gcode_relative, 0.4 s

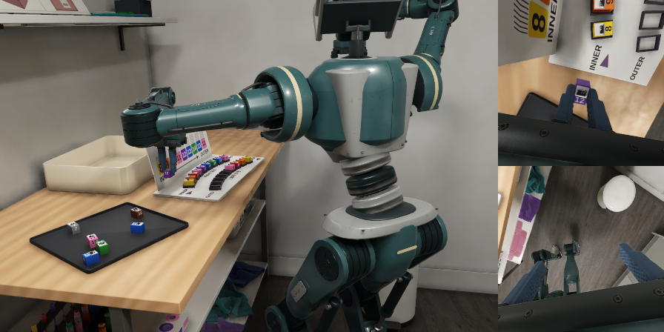R 416 -296 1136, 0 0 -100, 0 -100 0, 110. L 373 405 920, 0 0 -100, -72 -70 0, 19. Base. Camera -886 775 1314, 85 -43 -29, -46 -89 -4

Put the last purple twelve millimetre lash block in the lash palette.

T2 G91 G1 X44.0 Y-107.1 Z-4.4 A0.3 B0.2 C40.8 S15.5
